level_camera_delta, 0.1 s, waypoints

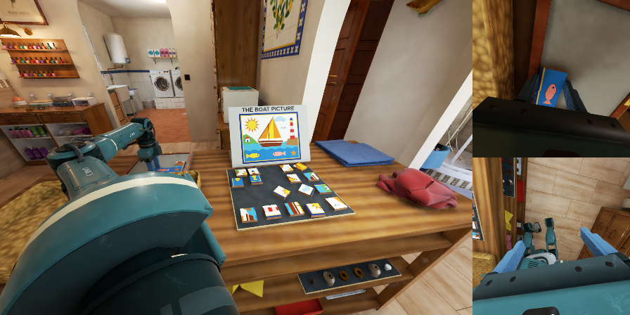R 392 42 -92, 0 100 0, 55 0 -84, 110. L -373 410 602, 1 100 0, -10 0 100, 49. Base. Head 57 30. Camera 440, 0 50 87, 100 0 0

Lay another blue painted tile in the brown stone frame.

L500500500500500501494 B500500500 E499500
